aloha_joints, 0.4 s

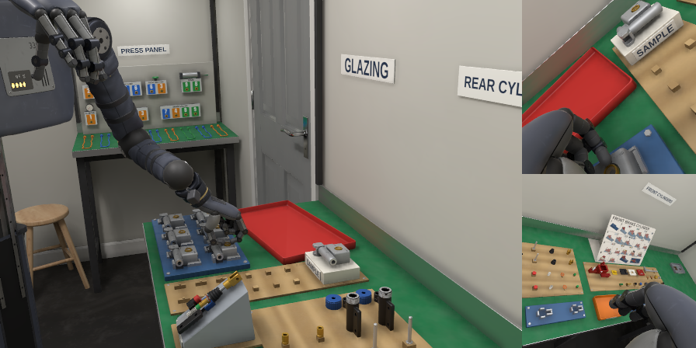R joints 98 59 -66 126 78 -97 63, 460 -217 511, 0 0 -100, 100 0 0, 96, tips 15 -12 123, 21 106 124, 4 106 125, -13 107 122, -28 104 102. L joints -4 29 -29 107 -15 -81 79, 419 271 36, 1 2 -100, -74 -67 -2, 5, tips 18 -32 106, 19 -59 108, 7 -44 68, -10 -41 60, -22 -40 55. Torso joints 875. Base. Camera 1046 -774 566, -43 86 -27, 90 44 -3
[-0.068, 0.500, -0.513, 1.873, -0.258, -1.405, 1.384, 0.05, 0.018, -0.032, 0.106, 0.019, -0.059, 0.108, 0.007, -0.044, 0.068, -0.010, -0.041, 0.060, -0.022, -0.040, 0.055, 1.716, 1.030, -1.155, 2.200, 1.355, -1.700, 1.105, 1.00, 0.015, -0.012, 0.123, 0.021, 0.106, 0.124, 0.004, 0.106, 0.125, -0.013, 0.107, 0.122, -0.028, 0.104, 0.102, 0.875, 0.000, 0.000, 0.000]

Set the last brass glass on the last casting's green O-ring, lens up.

[-0.074, 0.505, -0.514, 1.870, -0.260, -1.385, 1.389, 0.08, 0.018, -0.029, 0.106, 0.018, -0.061, 0.108, 0.007, -0.044, 0.068, -0.010, -0.041, 0.060, -0.021, -0.040, 0.055, 1.716, 1.028, -1.155, 2.199, 1.355, -1.700, 1.105, 1.00, 0.015, -0.012, 0.123, 0.021, 0.106, 0.124, 0.004, 0.106, 0.125, -0.013, 0.107, 0.122, -0.028, 0.104, 0.102, 0.874, 0.000, 0.000, 0.000]
